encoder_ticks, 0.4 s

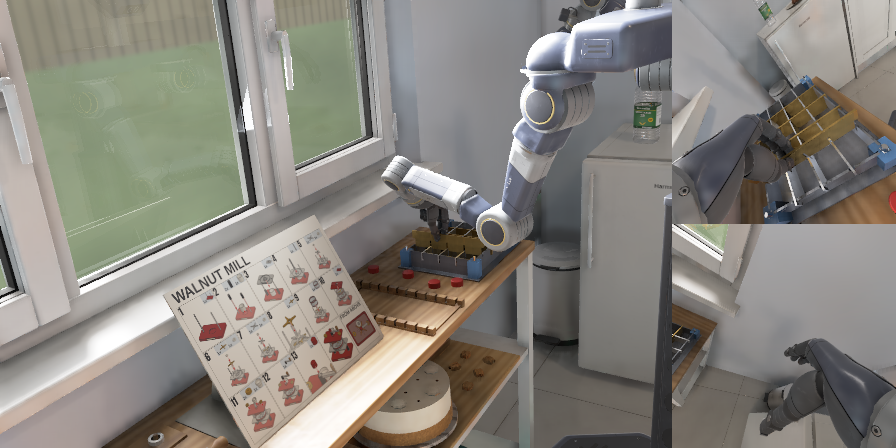R joints 75 84 -49 100 77 -96 18, 460 -374 422, 0 0 -100, 100 0 0, 96, tips 15 -12 123, 21 106 124, 4 106 125, -13 107 122, -28 104 102. L joints -4 30 6 72 37 -94 -74, 506 82 83, -3 -7 -100, -20 98 -6, 0, tips 16 -40 124, 24 -54 125, 6 -53 126, -10 -43 56, -22 -42 51. Torso joints 616. Base. Camera -590 1290 706, 74 -59 -33, -65 -75 -10
2896,3008,1486,3191,2926,954,2257,96,15,-12,123,21,106,124,4,106,125,-13,107,122,-28,104,102,2003,2384,2121,2862,2472,980,1203,0,16,-40,124,24,-54,125,6,-53,126,-10,-43,56,-22,-42,51,616,0,0,2048

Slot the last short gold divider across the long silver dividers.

2896,3007,1486,3191,2926,954,2257,96,15,-12,123,21,106,124,4,106,125,-13,107,122,-28,104,102,2004,2374,2120,2834,2473,1010,1179,0,16,-50,121,23,-50,123,6,-48,123,-10,-43,56,-21,-41,51,616,0,0,2048
